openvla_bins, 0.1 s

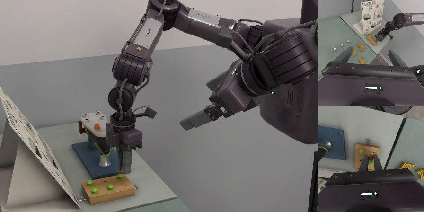R -96 170 1273, 0 94 33, 62 26 -74, 15. L 80 -5 861, -59 33 74, 47 -61 64, 110. Base. Camera 656, -1 -94 -33

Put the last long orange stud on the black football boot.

124 111 133 128 100 119 0 128 128 128 128 128 128 255 128 128 128
